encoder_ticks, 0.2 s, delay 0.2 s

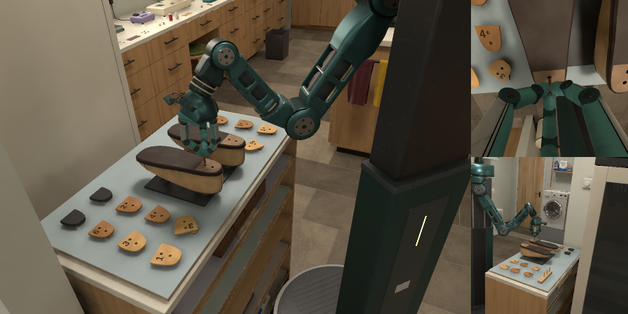R joints -75 24 118 13 -104 167, 163 419 160, 0 0 -100, 10 -99 0, 1, tips 0 -8 152, 8 5 152, -8 5 152. Torso joints 747. Base. Camera -594 615 664, 77 -29 -57, -38 -92 -5
1190,2325,3391,2201,867,3952,1,0,-8,152,8,5,152,-8,5,152,747,0,0,2048

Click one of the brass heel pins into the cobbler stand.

1188,2316,3388,2199,879,3951,0,0,-3,149,0,0,147,0,0,147,747,0,0,2048
